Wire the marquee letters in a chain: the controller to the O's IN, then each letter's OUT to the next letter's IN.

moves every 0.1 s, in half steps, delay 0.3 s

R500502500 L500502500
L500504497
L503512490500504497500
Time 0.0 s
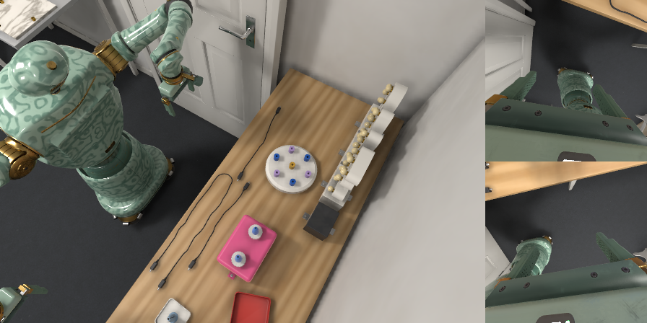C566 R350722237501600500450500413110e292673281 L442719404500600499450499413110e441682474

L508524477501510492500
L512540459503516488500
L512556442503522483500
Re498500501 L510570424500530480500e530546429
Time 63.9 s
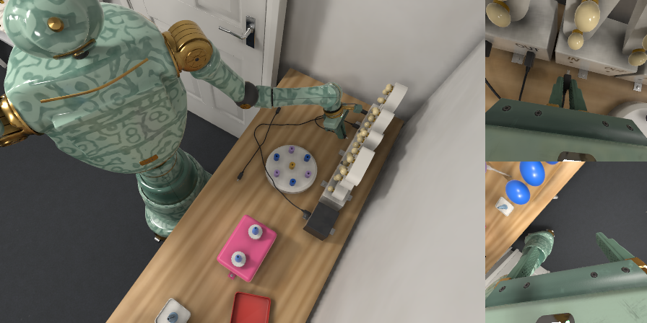C566 R338659212500600499412500453110e330602284 L594762393543587474448500415013e497718409

L510514490
L510510493
L508506494
L510502493
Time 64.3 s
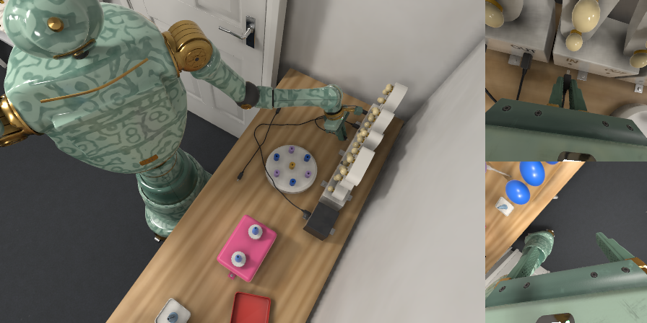C566 R338659212500600499412500453110e330602284 L595764391543586473447500415013e498717408

L515502490
L517502490
L522502486
L528502485
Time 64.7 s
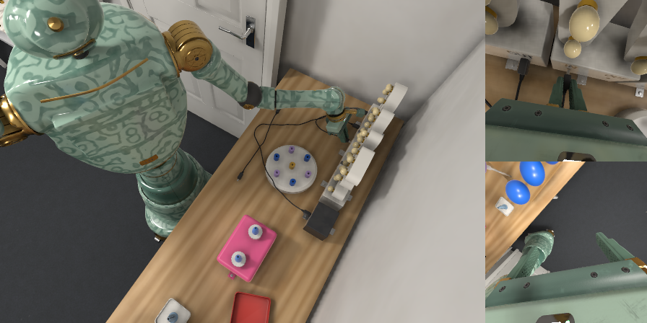C566 R338659212500600499412500453110e330602284 L597765390543586473447500415013e500716408

hold
hold
L508504497
L498504501
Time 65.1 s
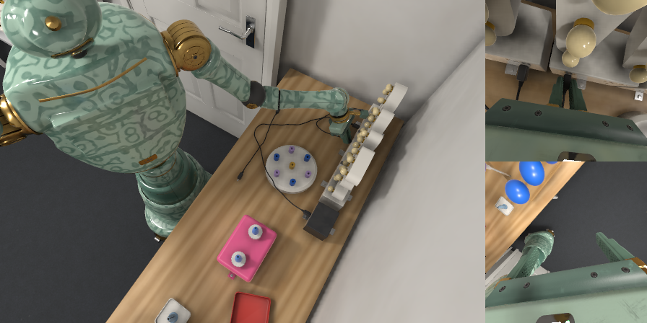C566 R337660212500600499412500453110e330602284 L599764389542587474447500415013e504714406

L498504501
hold
hold
hold
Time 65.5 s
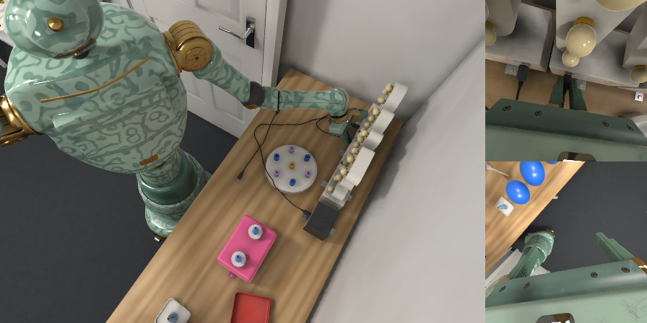C566 R338659212500600499412500453110e330602284 L599764389543586473447500415013e503715407

hold
L498502501500500500519
hold
hold
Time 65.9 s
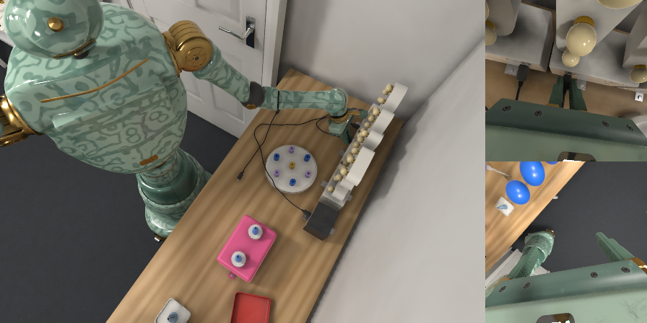C566 R338659212500600499412500453110e330602284 L599765389543586473447500415013e503715407

L500502500
L494490502
L486466508
L468448513500504500500
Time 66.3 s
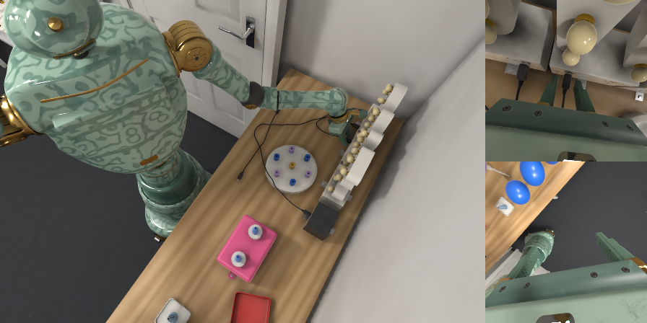C566 R338659212500600499412500453110e330602284 L599765389543586473447500415032e502715407

L446440517500510500500
L422446514498516501500
L397458510498524501500e428528522
L379472506500530500500e415526526
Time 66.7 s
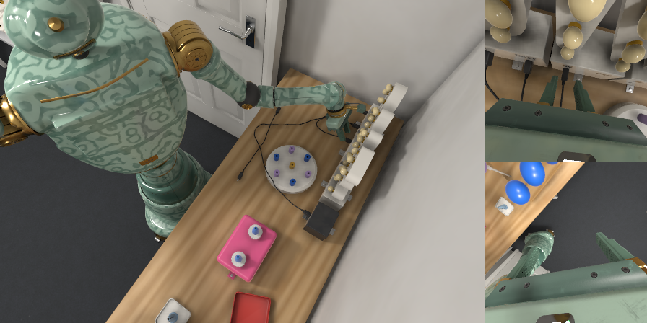C566 R338659212500600499412500453110e330602284 L594756390543586472445500416032e499717408

L372482503501534502500e411520534
L370488497500538503500e412512539
L370492487498540501500e412504539
L370496477498544501500e414498537
